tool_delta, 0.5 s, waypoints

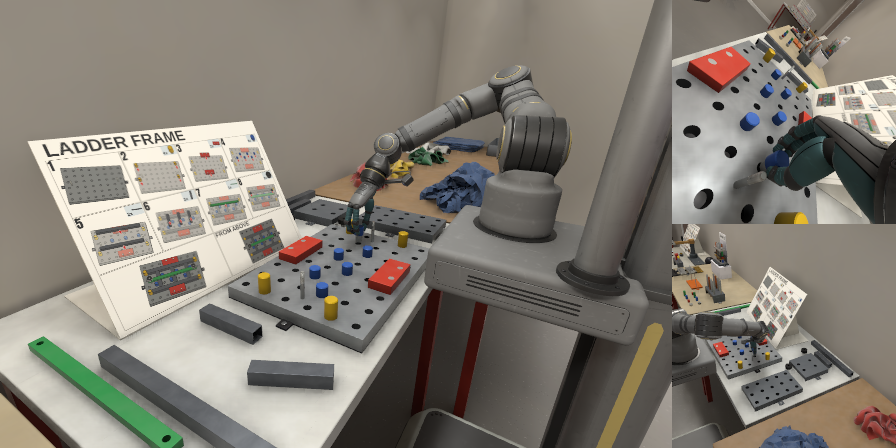R 68 345 836, -1 100 0, -71 -1 -70, 17, tips 13 24 104, 20 53 105, 5 53 106. Base. Camera 388, 1 37 93, 100 -3 0

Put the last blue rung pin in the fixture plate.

R500500514500500500486t501515495i499493498m500492497 B501501500
